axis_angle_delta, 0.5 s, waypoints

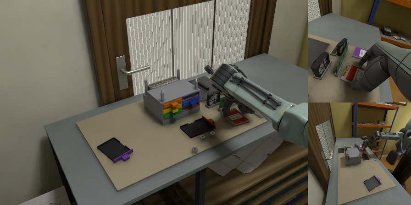R 668 -23 40, 34 2 -94, 8 -100 1, 35, tips 19 19 149, 19 93 150, 8 52 90, -13 49 80. Base. Camera -113 491 654, 82 -22 -53, -29 -95 -6

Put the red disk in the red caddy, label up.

position: -0.2 0.1 -0.8; gripper: 3.4; thumb: -0.1 0.0 0.0; index: 0.0 -0.1 0.0; middle: 0.0 0.0 0.0; ring: 0.0 0.0 0.0
base: -0.1 0.0 0.0
